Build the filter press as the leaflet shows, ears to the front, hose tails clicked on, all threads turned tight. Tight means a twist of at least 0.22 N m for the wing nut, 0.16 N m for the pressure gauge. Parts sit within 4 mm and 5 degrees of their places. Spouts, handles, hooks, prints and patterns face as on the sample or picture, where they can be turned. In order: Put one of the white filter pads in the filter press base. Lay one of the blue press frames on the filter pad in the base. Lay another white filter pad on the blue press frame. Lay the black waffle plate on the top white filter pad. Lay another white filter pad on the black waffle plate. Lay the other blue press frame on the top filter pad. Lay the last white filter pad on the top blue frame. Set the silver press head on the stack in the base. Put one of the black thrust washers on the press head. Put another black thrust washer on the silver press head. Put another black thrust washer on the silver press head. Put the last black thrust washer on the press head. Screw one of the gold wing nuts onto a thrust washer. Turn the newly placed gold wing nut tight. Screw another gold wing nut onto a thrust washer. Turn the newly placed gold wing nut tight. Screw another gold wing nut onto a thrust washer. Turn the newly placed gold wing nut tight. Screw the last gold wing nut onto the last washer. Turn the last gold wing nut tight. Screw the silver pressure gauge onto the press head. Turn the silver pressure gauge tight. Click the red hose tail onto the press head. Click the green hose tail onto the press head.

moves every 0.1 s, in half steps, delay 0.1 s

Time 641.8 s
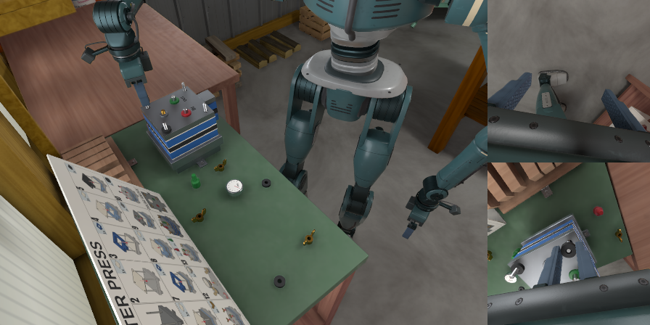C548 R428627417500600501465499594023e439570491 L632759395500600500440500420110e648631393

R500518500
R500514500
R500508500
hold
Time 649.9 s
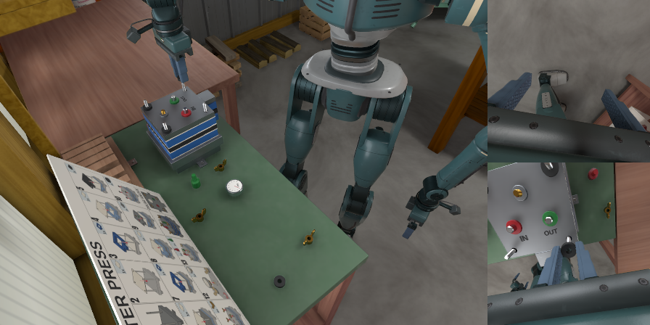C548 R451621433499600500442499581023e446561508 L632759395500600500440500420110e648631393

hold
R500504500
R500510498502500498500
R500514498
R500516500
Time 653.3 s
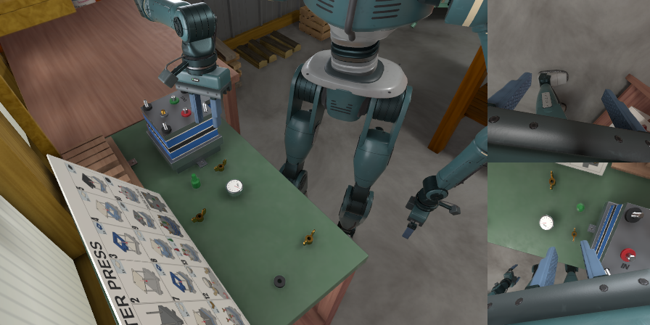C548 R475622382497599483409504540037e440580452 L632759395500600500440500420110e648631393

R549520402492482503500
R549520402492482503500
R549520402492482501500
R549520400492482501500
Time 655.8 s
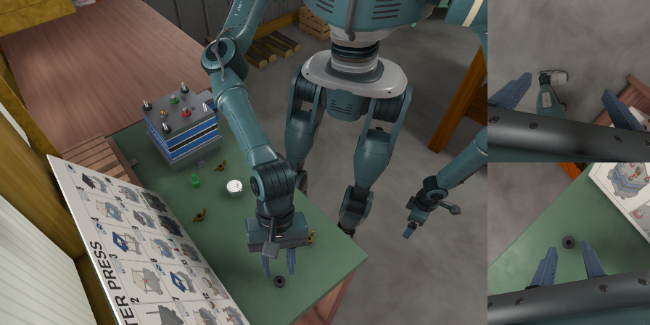C548 R508660315503594466401500490037e486594404 L632759395500600500440500420110e648631393

R503526490
R501526492
R501516494
R502508498
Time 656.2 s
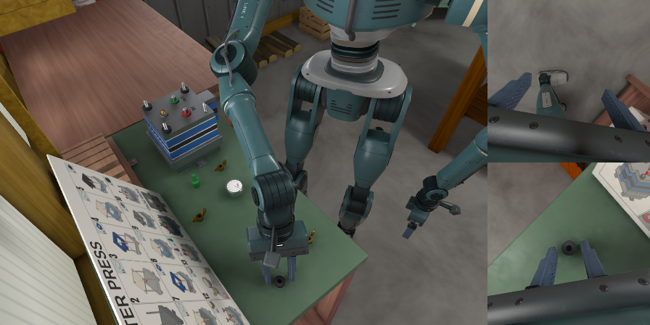C548 R508665313503594467401500490037e491595402 L632759395500600500440500420110e648631393

R500502498
hold
hold
R500500500500500500463
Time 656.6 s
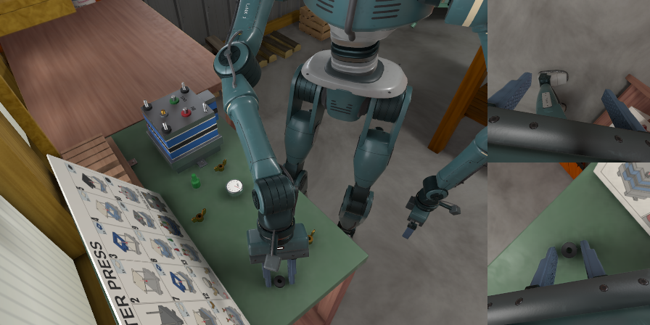C548 R509665312503594466401500490037e492595402 L632759395500600500440500420110e648631393

hold
hold
hold
R500498500
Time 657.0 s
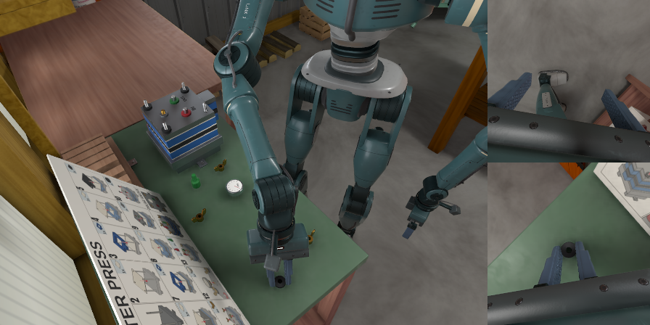C548 R509665312503594466401500490022e492595402 L632759395500600500440500420110e648631393

R500492500
R498484500
R497470507
R492460517500496500500
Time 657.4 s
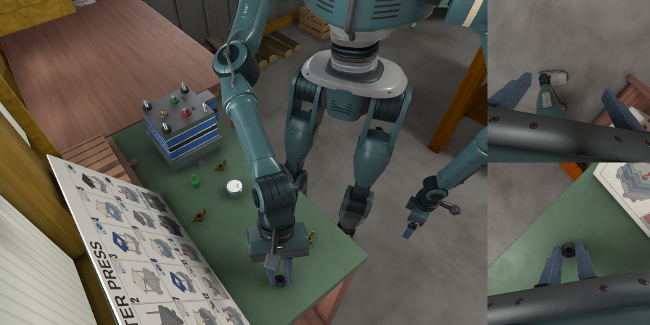C548 R508663313503594466401500490021e489594403 L632759395500600500440500420110e648631393

R482450541500490500500
R471446567500486500500
R465444584500484500500
R466446588502482500500
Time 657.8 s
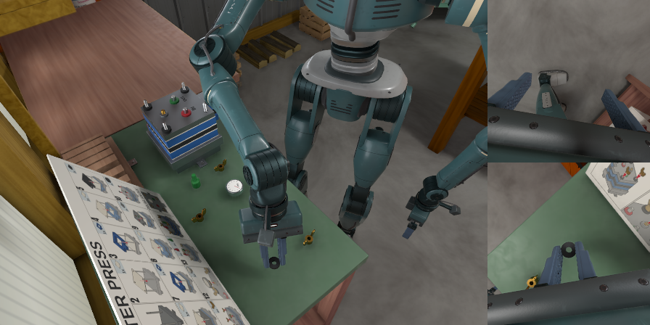C548 R504652323505594466402499483021e470592412 L632759395500600500440500420110e648631393

R464446588502482500500
R462444590502482498500
R462444590502482498500
R462446590502482500500
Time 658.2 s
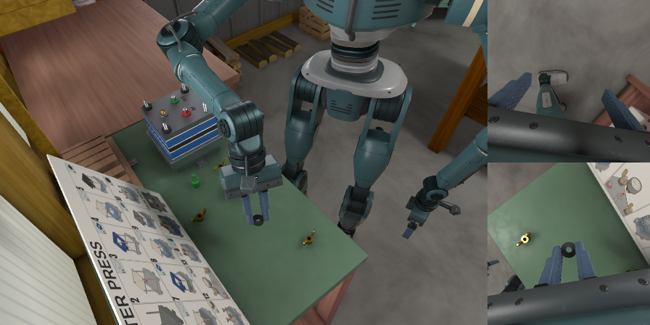C548 R497641341510594467404500470021e453587427 L632759395500600500440500420110e648631393

R462448590502486500500
R462448590502486500500
R460448590502486500500
R460448590502486500500
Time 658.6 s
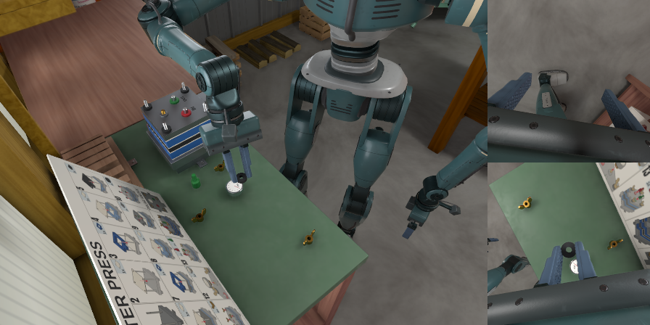C548 R489629360513594468408500460021e443582444 L632759395500600500440500420110e648631393

R462446590500486500500
R462448590500486500500
R460456590502486500500
R460468590502486498500
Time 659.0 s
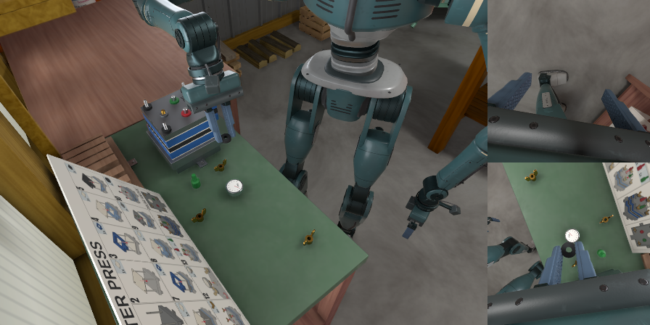C548 R481618379516594470412499452021e437576464 L632759395500600500440500420110e648631393

R460486590502484498500
R460502590500482500500
R463516584500482500500
R468520573500484500500
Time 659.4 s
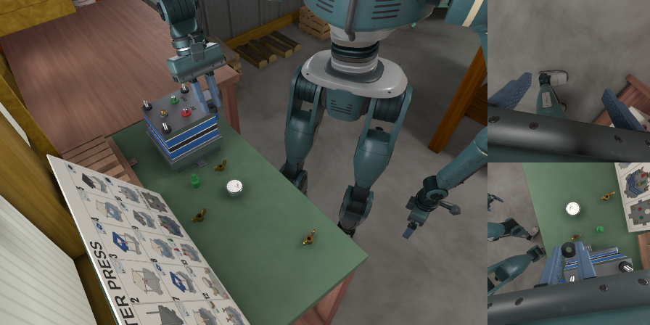C548 R473616398519594472419499442021e438570487 L632759395500600500440500420110e648631393

R476518556502488500500
R481514539502492500500
R489508522
R493504511500498500500
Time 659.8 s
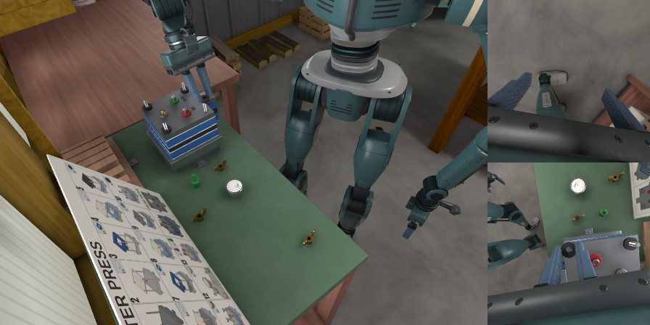C548 R468620409522594474424500436021e441567497 L632759395500600500440500420110e648631393

R499502504
hold
hold
hold
R498504500
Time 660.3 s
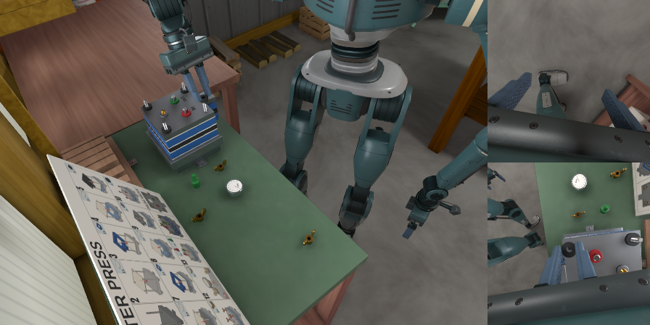C548 R468620410522594474424500435021e441567498 L632759395500600500440500420110e648631393

R498508500
R498512500
R500514500
R500520500
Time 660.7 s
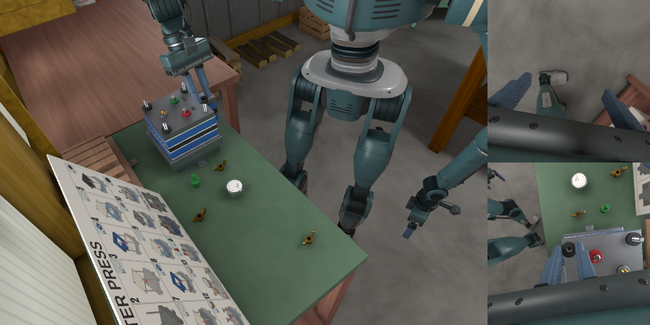C548 R467622410522594474424500435021e441567498 L632759395500600500440500420110e648631393

R500524500
R500524500498500498500
R500524500
R500520500500500500500
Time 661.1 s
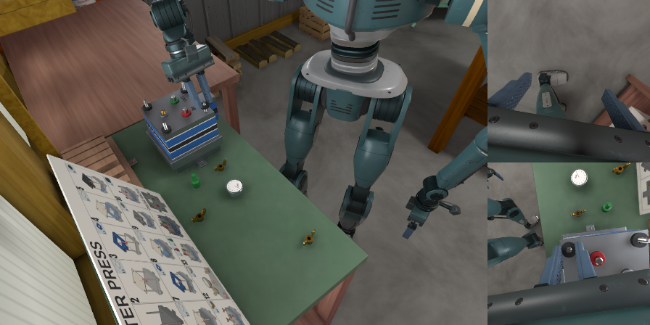C548 R467627410523594474424500435021e441567498 L632759395500600500440500420110e648631393

R500514500
R500508500
hold
hold
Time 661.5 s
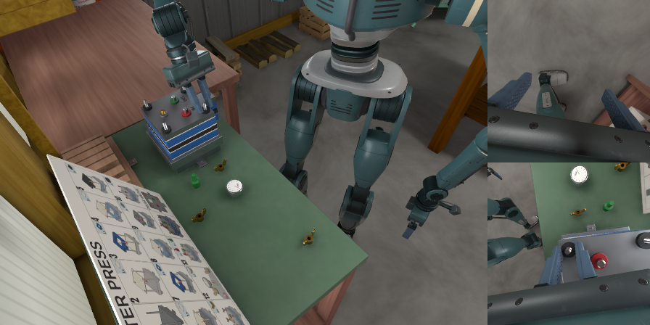C548 R467629410522594474424500435021e441568498 L632759395500600500440500420110e648631393

R500500500500500500510
hold
hold
hold
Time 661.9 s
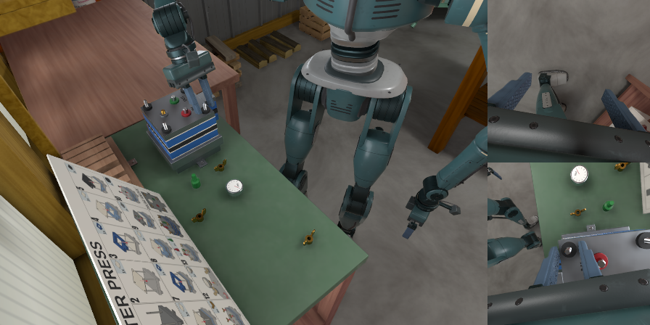C548 R467629410522594474424500435031e441568498 L632759395500600500440500420110e648631393

R500494500
R500484500
R500470498
R502456498502500502500
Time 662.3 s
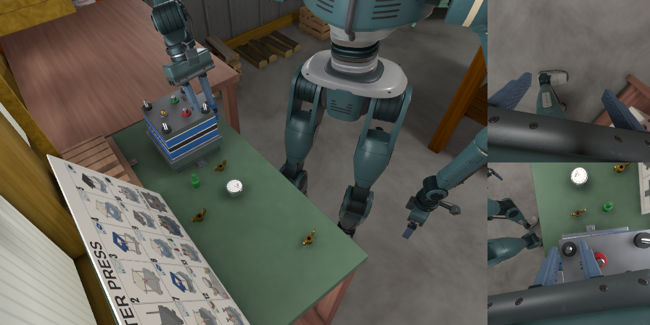C548 R467626410522594474424500435031e441567498 L632759395500600500440500420110e648631393

R503452490505498503526
R507460481507498507500
R510478470509496509500
R515496464512496510500e483516422
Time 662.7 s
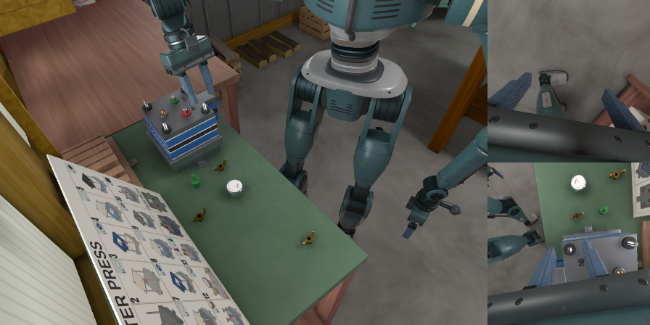C548 R469618406519596479425500434050e439569490 L632759395500600500440500420110e648631393

R520520455514496512500e485520407
R523540448514496514500e492532398
R523560450514494514500e500540401
R520574455512494512500e506540416
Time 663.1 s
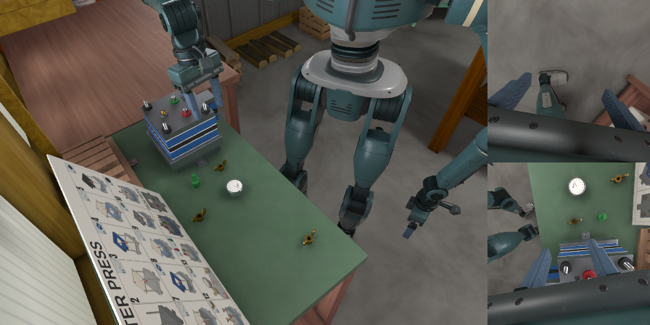C548 R473625396510599489427500431057e437575470 L632759395500600500440500420110e648631393

R513582466512496512500e509536434
R507586477510498511500
R500586488507496509500
R495580495505496507500
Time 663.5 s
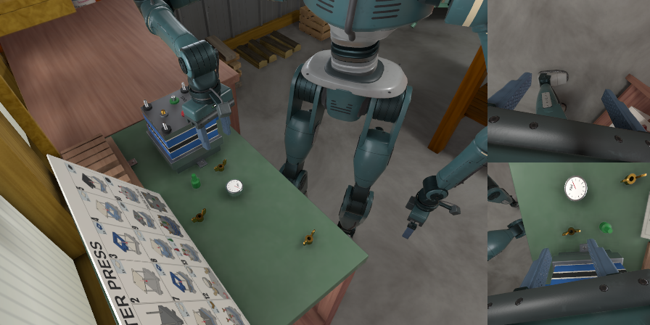C548 R475643391503600497429500429057e439583459 L632759395500600500440500420110e648631393

R496566499505498505500
R496548501
R498530500502500502500
R498516500
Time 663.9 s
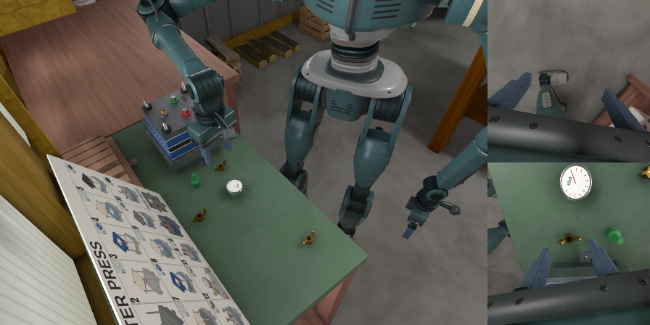C548 R474654391500600500430500429057e441587457 L632759395500600500440500420110e648631393

R500506500
hold
hold
hold
R500504500
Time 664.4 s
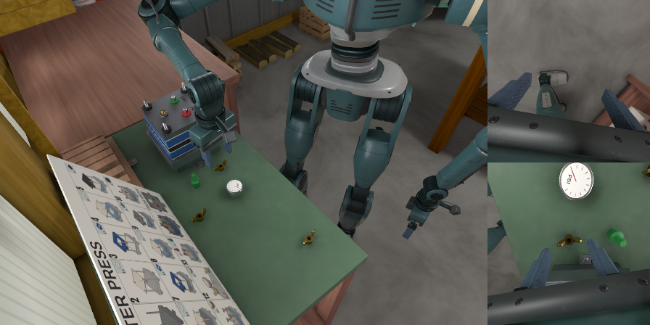C548 R474655391500600501430500429057e441588457 L632759395500600500440500420110e648631393

R500510500
R500520500
R500526500
R500528500
